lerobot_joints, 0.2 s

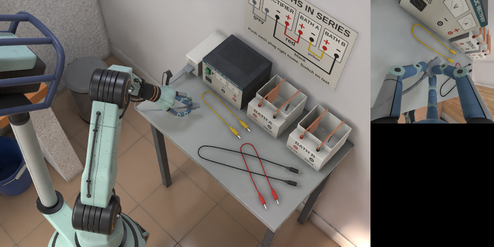R joints -36 31 112 97 -52 21, 497 156 920, 60 -46 -65, -26 -89 38, 16, tips 0 -21 145, 7 4 140, -16 10 145. Torso joints 255. Base. Camera -132 -551 2391, 33 39 -86, 71 -70 -4
{"j1.pos": -35.9, "j2.pos": 31.4, "j3.pos": 112.2, "j4.pos": 96.8, "j5.pos": -51.8, "j6.pos": 21.2, "grip.pos": 12, "thumb_x.pos": 0.0, "thumb_y.pos": -21.3, "thumb_z.pos": 145.5, "index_x.pos": 6.8, "index_y.pos": 3.8, "index_z.pos": 140.5, "middle_x.pos": -16.4, "middle_y.pos": 10.4, "middle_z.pos": 145.0, "t1.pos": 255.0, "forward.pos": 0.0, "left.pos": 0.0, "turn_left.pos": 0.0}

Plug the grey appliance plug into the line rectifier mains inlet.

{"j1.pos": -34.0, "j2.pos": 29.9, "j3.pos": 114.2, "j4.pos": 88.4, "j5.pos": -45.4, "j6.pos": 19.7, "grip.pos": 1, "thumb_x.pos": 0.0, "thumb_y.pos": -9.3, "thumb_z.pos": 140.5, "index_x.pos": 3.8, "index_y.pos": 1.8, "index_z.pos": 138.5, "middle_x.pos": -5.4, "middle_y.pos": -2.6, "middle_z.pos": 137.0, "t1.pos": 255.0, "forward.pos": 0.0, "left.pos": 0.0, "turn_left.pos": 0.0}
